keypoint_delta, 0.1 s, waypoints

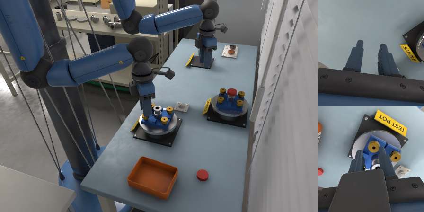R -64 526 647, 0 100 0, -31 0 95, 31. L 185 514 953, 0 100 0, 31 0 -95, 31. Base. Camera 643, -2 62 78, 100 4 0

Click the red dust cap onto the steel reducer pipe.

R542479453506501480491501520 L500500499 B500500500
